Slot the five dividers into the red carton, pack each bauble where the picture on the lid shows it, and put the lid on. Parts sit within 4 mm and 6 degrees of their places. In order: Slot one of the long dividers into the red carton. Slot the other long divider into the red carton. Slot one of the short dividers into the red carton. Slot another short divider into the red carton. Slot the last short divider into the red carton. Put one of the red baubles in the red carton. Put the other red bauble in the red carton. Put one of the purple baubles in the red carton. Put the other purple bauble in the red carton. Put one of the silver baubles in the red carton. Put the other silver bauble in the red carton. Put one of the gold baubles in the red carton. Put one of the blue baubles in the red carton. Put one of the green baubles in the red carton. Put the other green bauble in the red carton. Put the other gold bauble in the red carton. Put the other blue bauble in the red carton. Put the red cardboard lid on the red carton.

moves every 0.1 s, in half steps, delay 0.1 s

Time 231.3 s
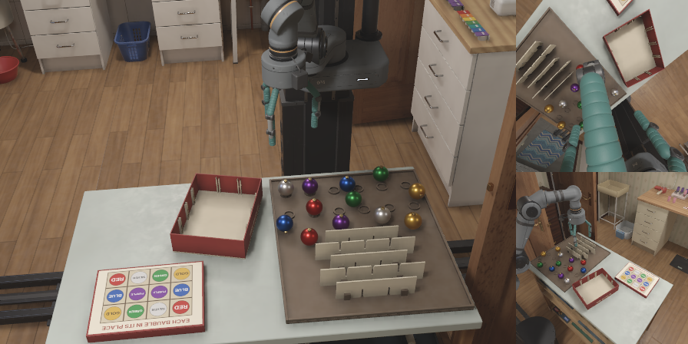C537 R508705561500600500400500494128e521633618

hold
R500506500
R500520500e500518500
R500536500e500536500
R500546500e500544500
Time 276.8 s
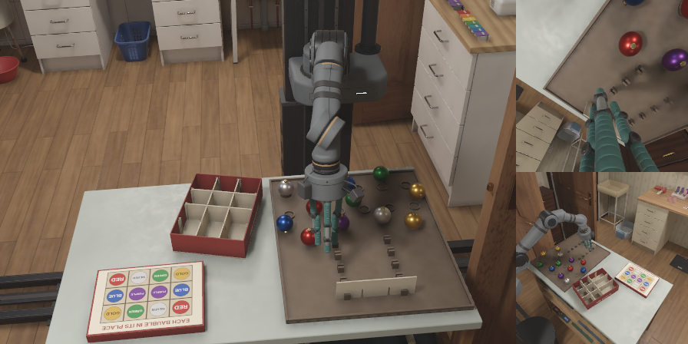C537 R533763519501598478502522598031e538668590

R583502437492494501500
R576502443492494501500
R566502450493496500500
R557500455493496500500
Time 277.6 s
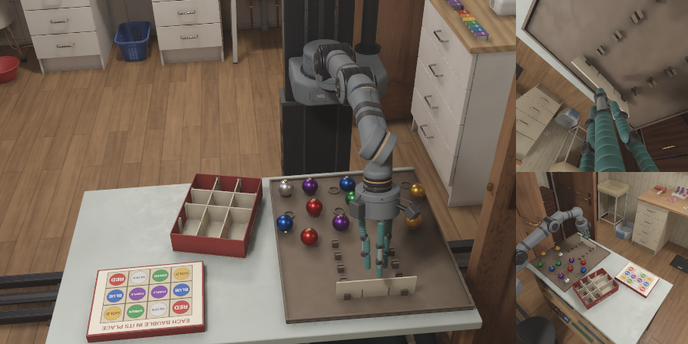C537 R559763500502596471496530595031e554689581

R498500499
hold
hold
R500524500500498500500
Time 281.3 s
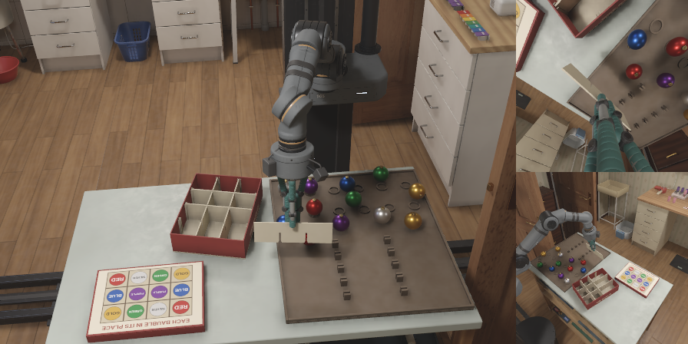C537 R508750529498599484507516599008e525663595

R403500555509508502500
R403502555510506500500
R403504555510506500500
R404506553509508502500
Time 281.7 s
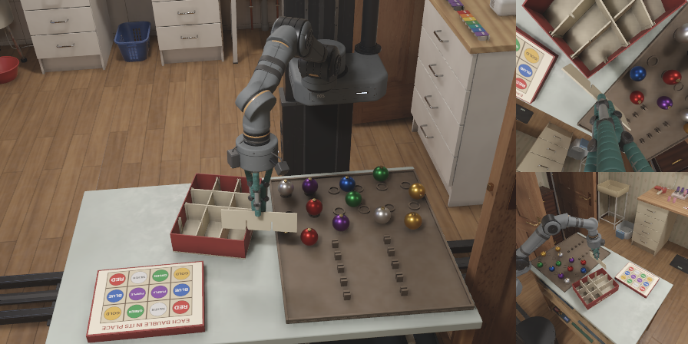C537 R487750541497600491512509599008e513663599

R410508552509506502500
R419510547509506502500
R430510540507506500500
R443508532504504501500
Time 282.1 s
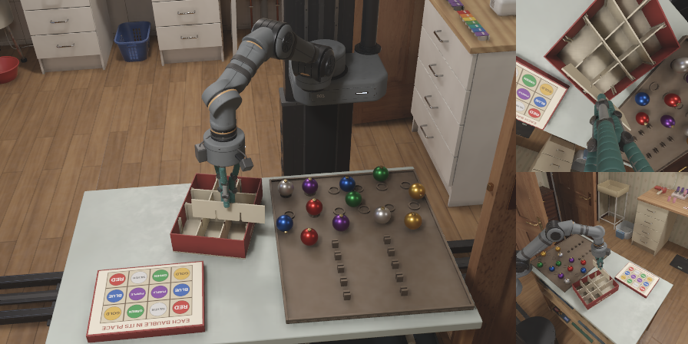C537 R467752552497600497516503599008e501665602

R456506524503502502500
R476502515
hold
hold
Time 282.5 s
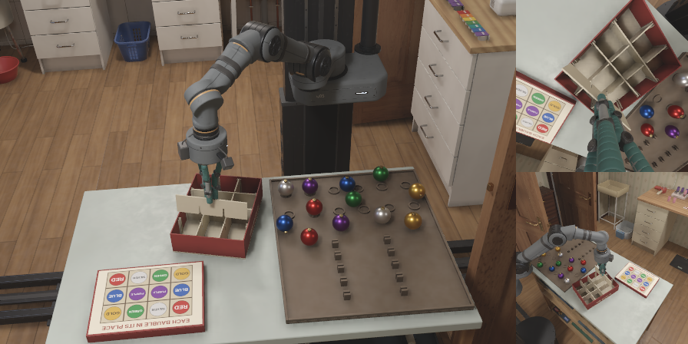C537 R458753558496600500518501598008e495667604

R501500498
R501502498
R500510500502502501500
R500516500503502502500
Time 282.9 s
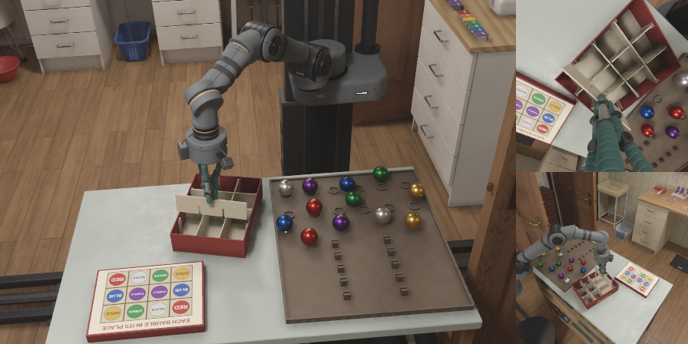C537 R458753558496600500519501598008e495668603

R500518500
R498516499
R500512500
R503510500498500499500
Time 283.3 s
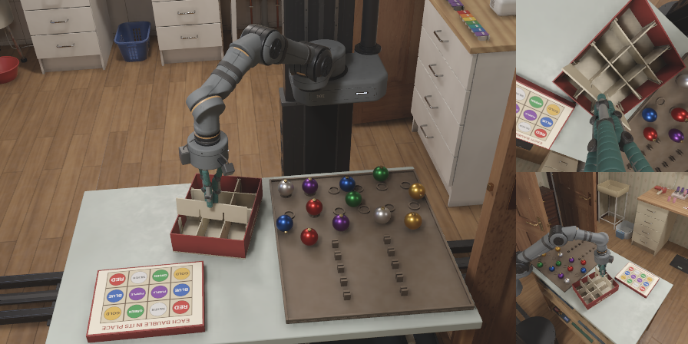C537 R458757558495600502519499598008e495669602

R503512500498500496500
R497514500499500494500
R494520501499500492500
R496524499498500493500
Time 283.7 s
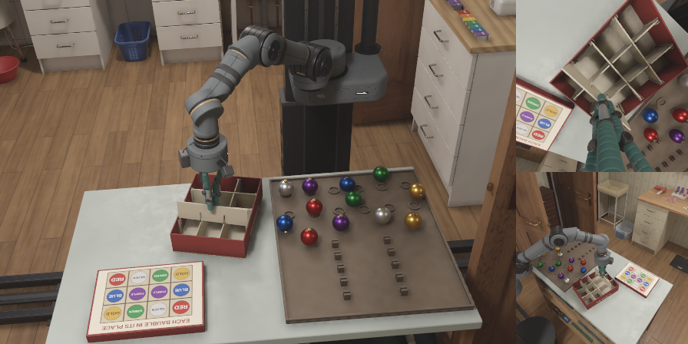C537 R458759558497600501519500598008e494670602

R497532500498500496500
R500542500
R501548498
R500546500
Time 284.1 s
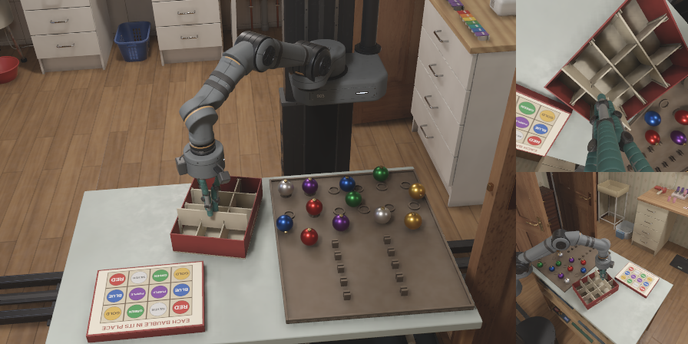C537 R457765558501600500519500598008e491674602

R500536500
R500526500
R500518500
R500512500
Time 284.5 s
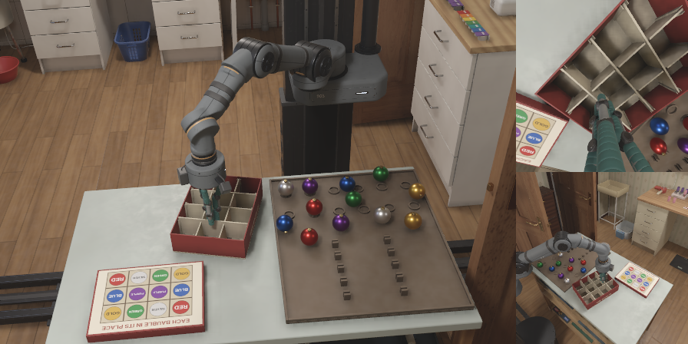C537 R457772558501600500519500598008e491677600

hold
hold
R500504500501500498514
hold
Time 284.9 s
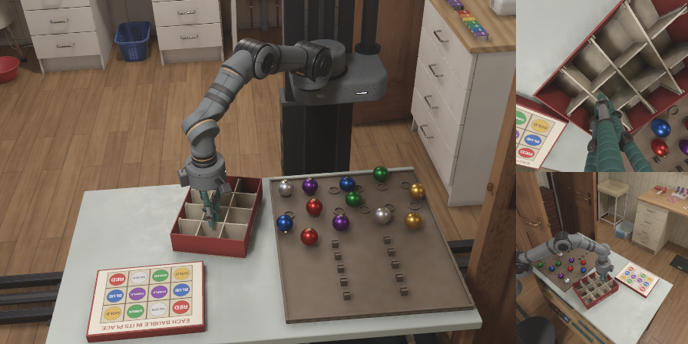C537 R457774558501600500519500598009e490677600

hold
hold
hold
hold
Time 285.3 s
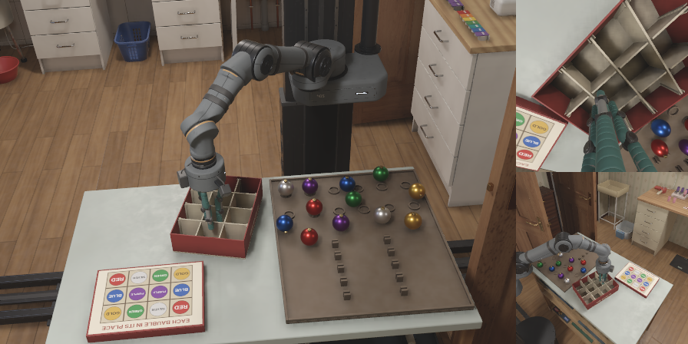C537 R457774558501600500519500598022e490678600

R500496500
R500474500
R506454499500498500500
R532450494499490502500
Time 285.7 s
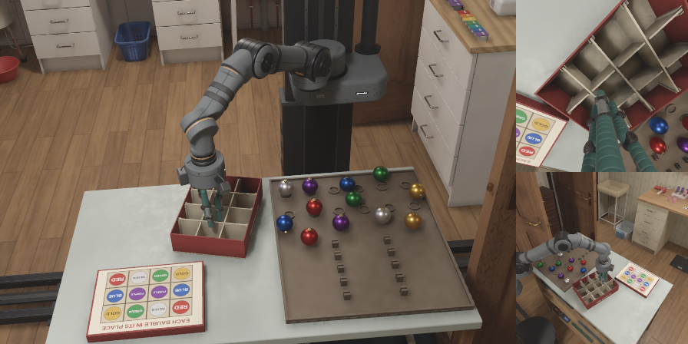C537 R457769558501600500519500598022e491675601

R566460490500480500500
R591476483502472501500
R601492483502470501500
R605500484502468501500
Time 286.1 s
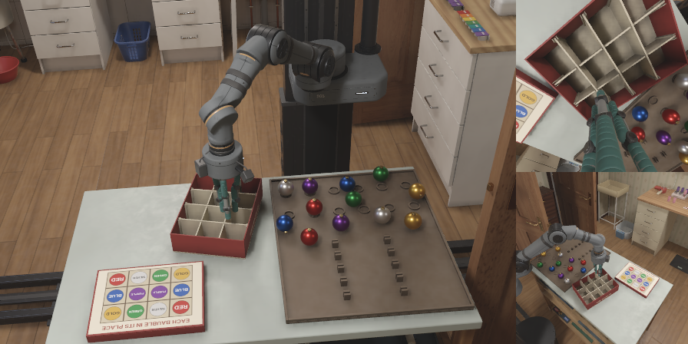C537 R472763555500600500503500600022e500668601

R602502485500468500500
R603502483500468500500
R603504483500468500500
R602504485502468501500
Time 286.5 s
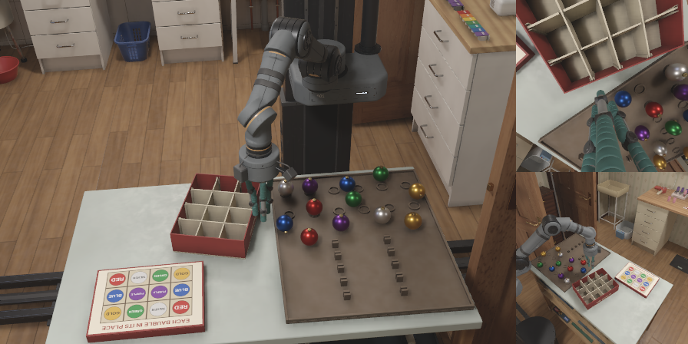C537 R494764551500600500479500598022e514663599

R597506485502470501500
R585504487500474500500
R572502487501478498500
R560502490501482498500
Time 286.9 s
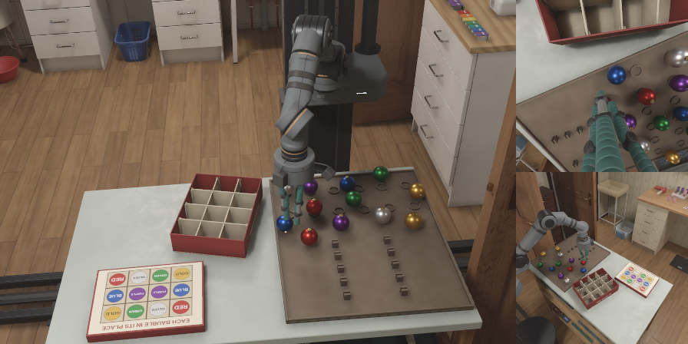C537 R514765548499600500459499591022e527661597

R547504491500486500500
R526502495500492500500
hold
hold
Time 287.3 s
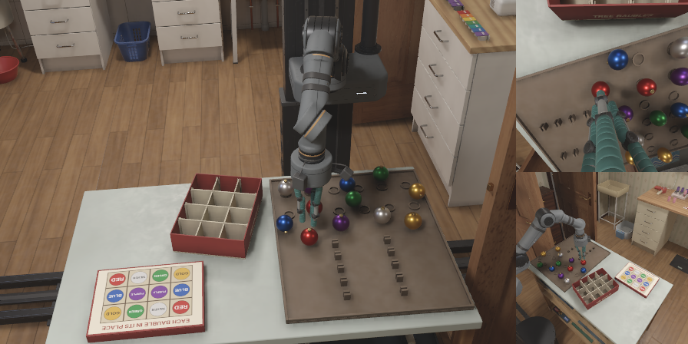C537 R522765547498600500451499587022e533661596

hold
R499520502500500497500
R500540500498500496500
R498544499
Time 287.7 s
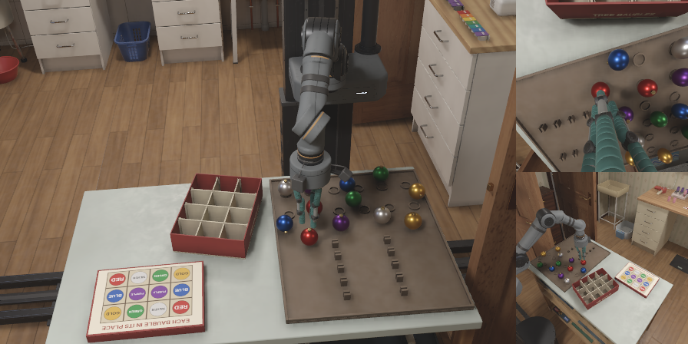C537 R522768547500600500451500587022e533662595

R498534499
R500518500
R500506500
hold
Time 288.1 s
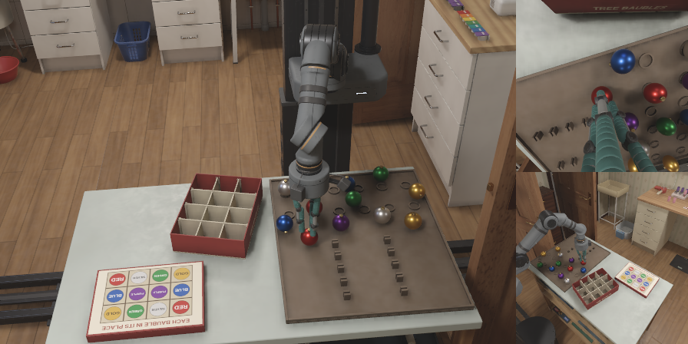C537 R522774547501600500451501587022e532665593

hold
R500500500500500500486
hold
hold
hold
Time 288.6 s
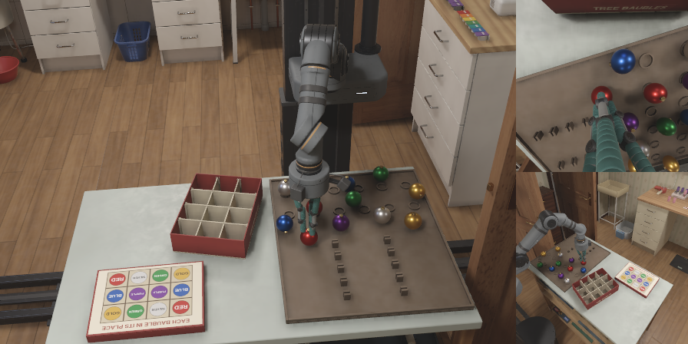C537 R522774547501600500451501587011e532665593

hold
hold
R500486500
R500462500
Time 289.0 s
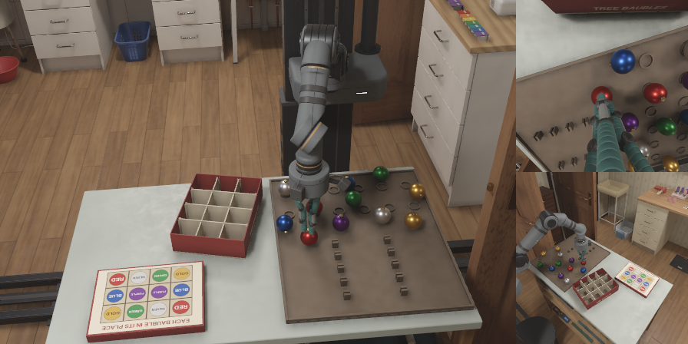C537 R522774547501600500451500587009e532665593

R494438508
R481424521
R464430541e476454547
R447448560e464454553
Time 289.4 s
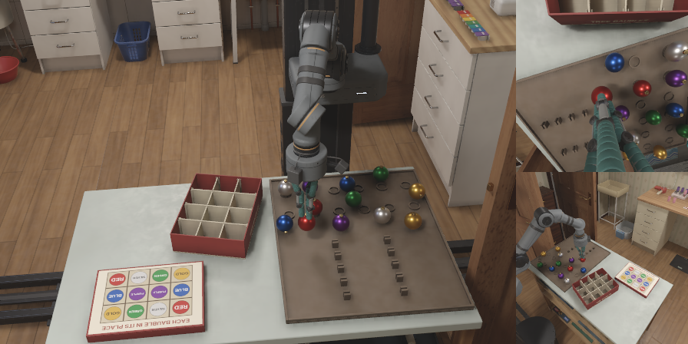C537 R519760550500600499451501587009e532658598

R433470575503500500500
R429484580
R431494581
R429502580
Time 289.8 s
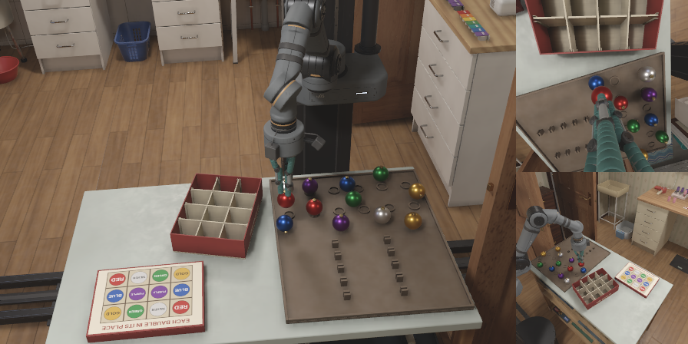C537 R506754565500600499451501587009e524649610

R429506580
R431506578
R437504573
R444504563
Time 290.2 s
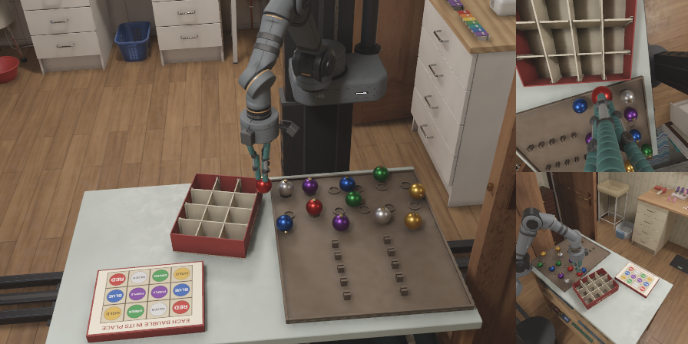C537 R491755582501600500451501587009e516645621

R454504553
R463504542
R475502529
hold
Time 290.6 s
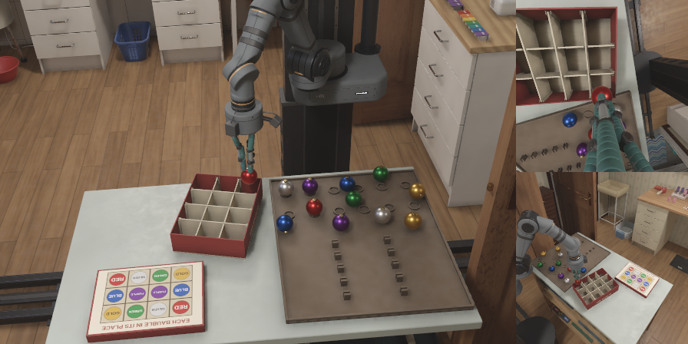C537 R482756593501600500451500587009e509643627

hold
R501500498
hold
R500510500
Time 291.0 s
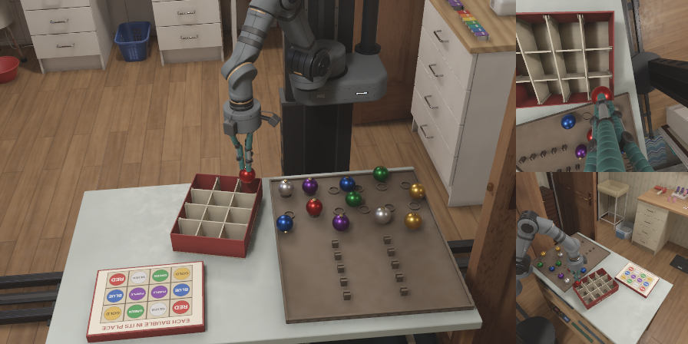C537 R481756594500600500451500587009e509643628

R500532500
R503550500
R501558498
R500554500499500502500
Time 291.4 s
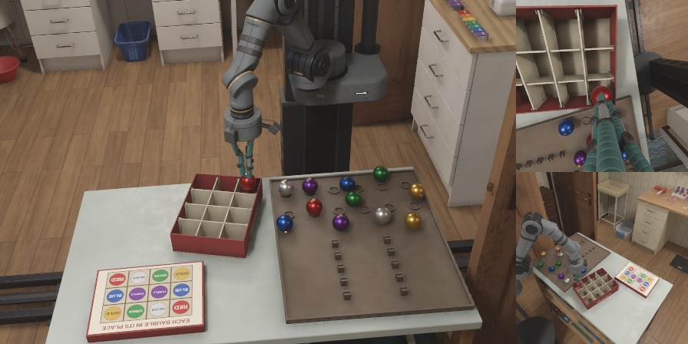C537 R481764594501600501451500587009e507645624

R499546502
R500534500
R500526500
R502516501
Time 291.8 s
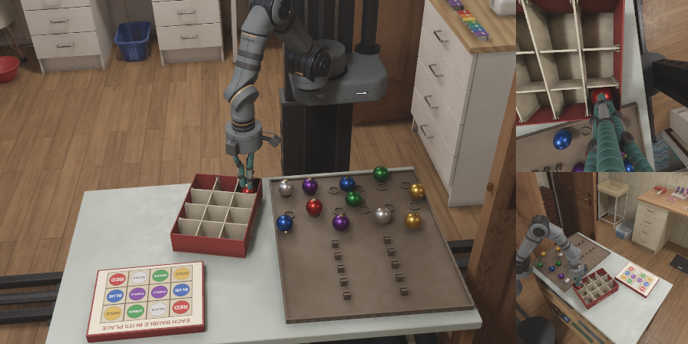C537 R481773594500600500451500587009e503650619

hold
hold
hold
R500500500500500500513
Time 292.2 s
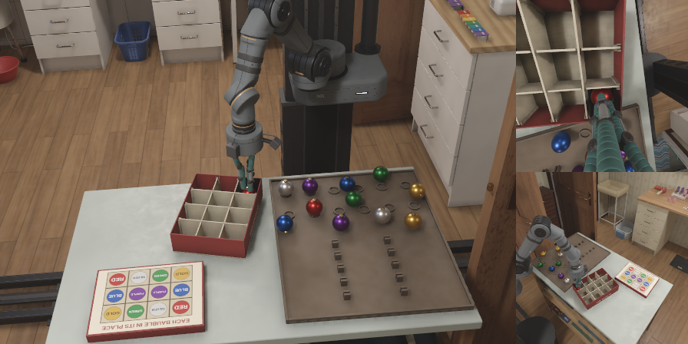C537 R481774594500600500451500587009e502651618

hold
hold
hold
hold
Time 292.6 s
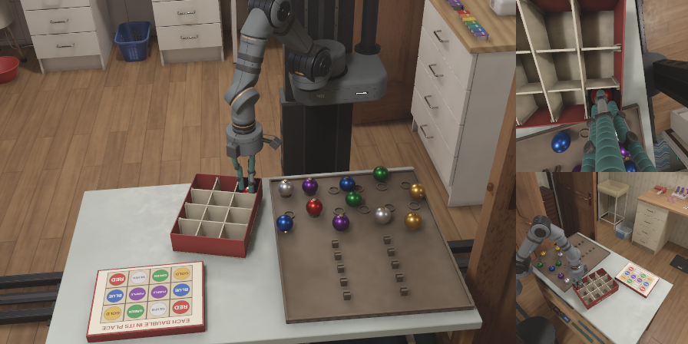C537 R481774594500600500451500587022e502651618

hold
R501486498
R501462498
R515448494500494500500
R538454486500482500500
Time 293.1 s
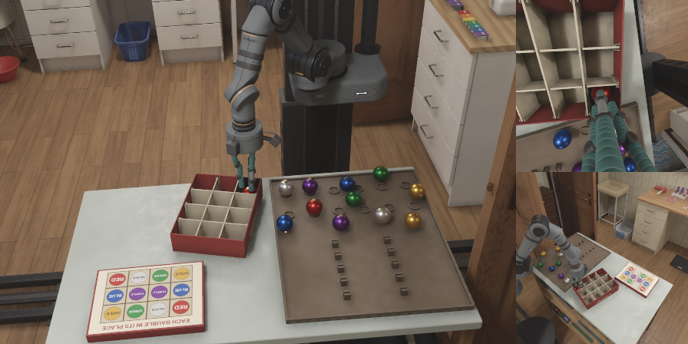C537 R481769594500600500451500587022e506647621

R563470477500472500500
R576486473500468500500
R581496469500464500500
R586502470500462500500
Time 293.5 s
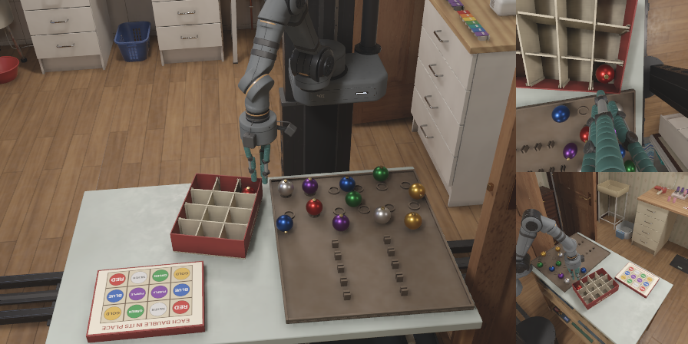C537 R495763589499600499434500575022e517644621

R587506468501464498500
R587508468501464498500
R581510469498466499500
R576510473498468499500
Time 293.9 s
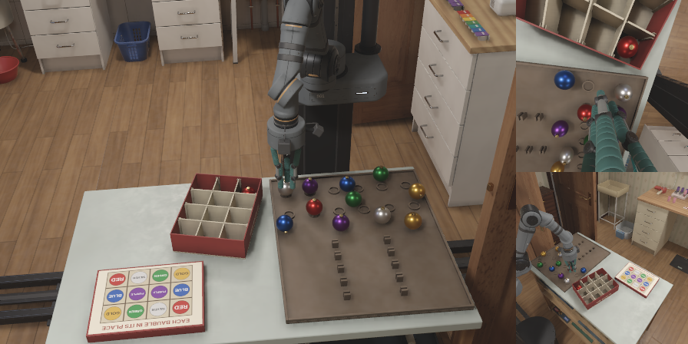C537 R511764583500600500418500557022e525645617

R565510477498472499500
R553510480498476499500
R534508488500484500500
R515502494
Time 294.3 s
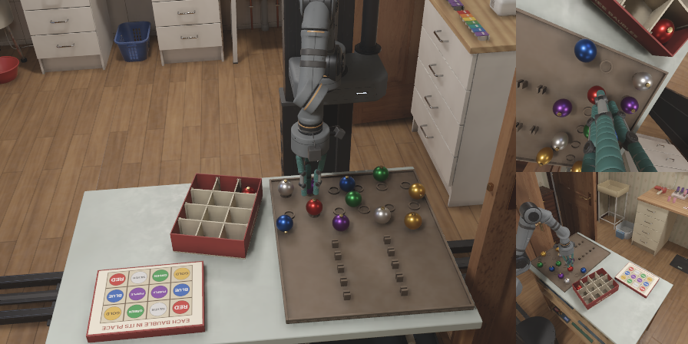C537 R526767577500600499408500538022e533646613

hold
hold
R499500502
R500510500
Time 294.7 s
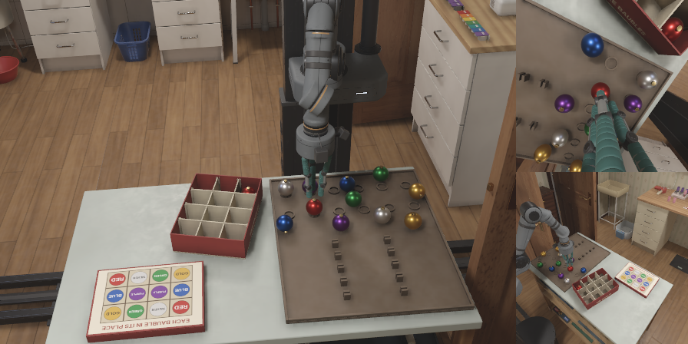C537 R528767576499600499407500536022e535646612

R500524500501500498500
R501530498
R500528497
R500520500
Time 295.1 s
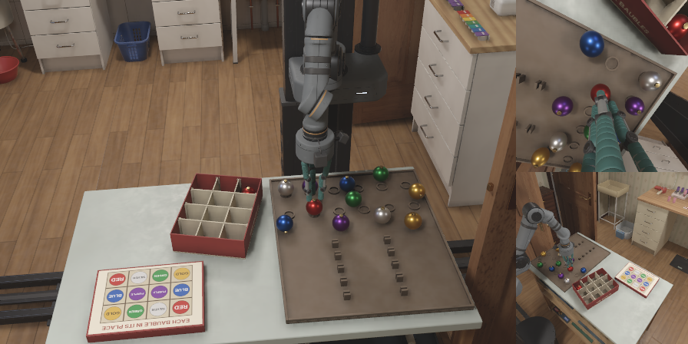C537 R528771576500600500407500536022e534649609

hold
hold
hold
R500500500500500500486
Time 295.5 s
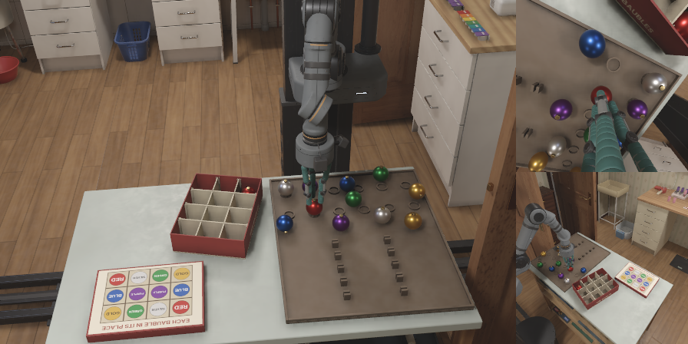C537 R528773576500600500407500536022e534650607

hold
hold
hold
hold
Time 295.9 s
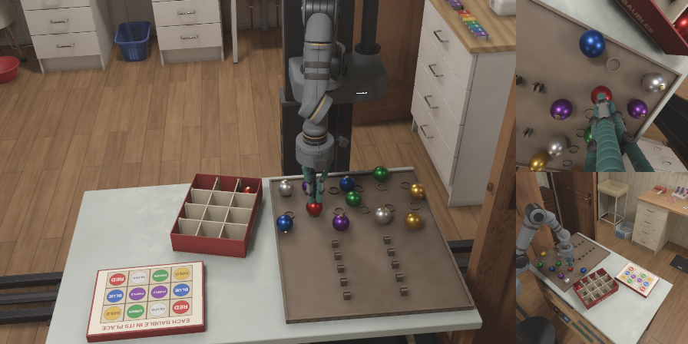C537 R528773576500600500407500536010e534650607

hold
R500488500
R500462500500500500497
R491440496
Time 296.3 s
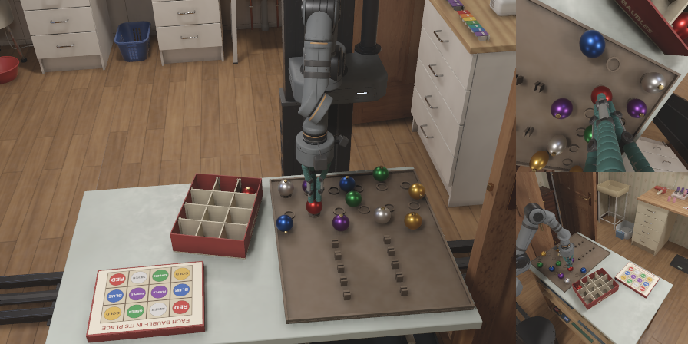C537 R528771576500600500407500536009e534649608

R474426491
R451434482
R424452475
R406470469
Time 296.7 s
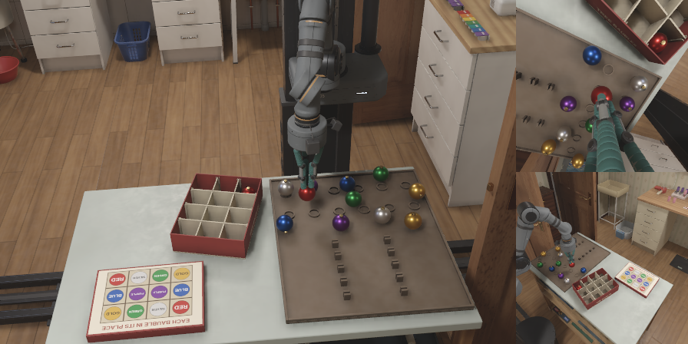C537 R520757574500600500407500536009e532644616

R398482465
R401492465
R401498465
R400502467
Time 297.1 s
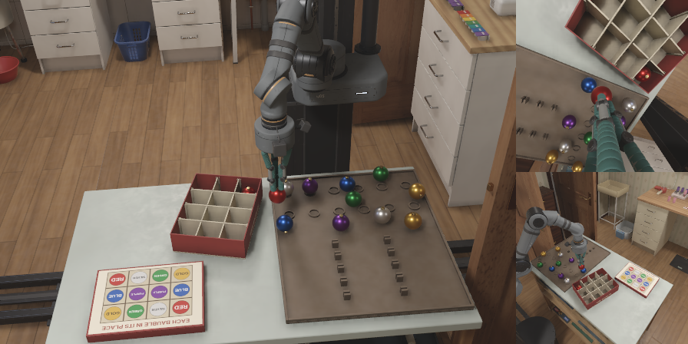C537 R499754567501600500407501536009e519648613

R400506467
R401506465
R404504467
R412504471
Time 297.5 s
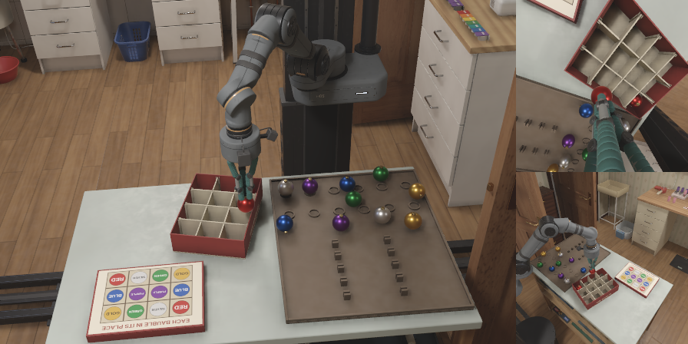C537 R475755559501600501407501536009e502660606

R423504472
R434502475
R447502480
R465502486
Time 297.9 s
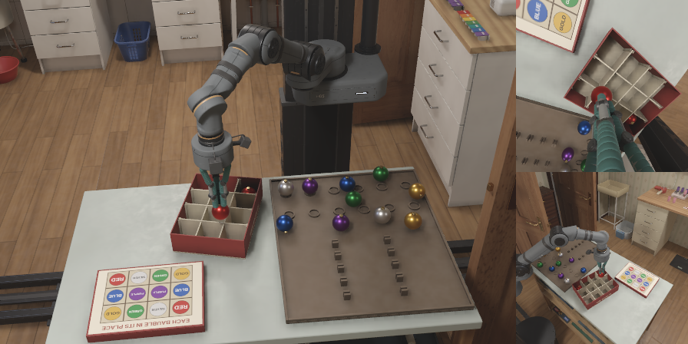C537 R462755555501600501407500536009e494669603

R485500493
hold
hold
hold
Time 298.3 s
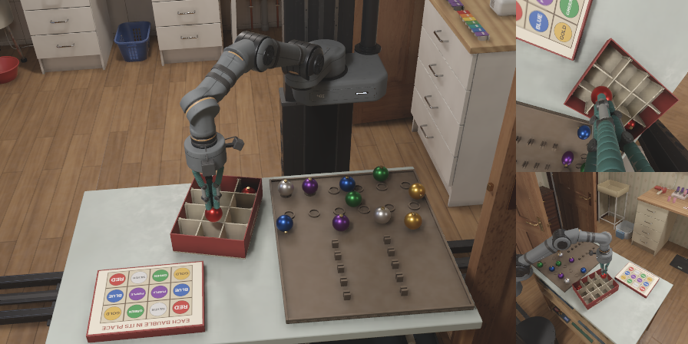C537 R459756553500600500407500536009e491673602

R498500499 B500495500
B500483500
B500468500
B500459500
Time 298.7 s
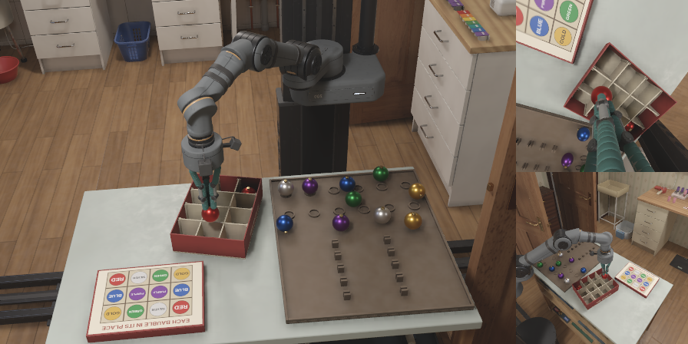C537 R455755553500600500407500535009e488673601

B500460500
B500472500
hold
hold
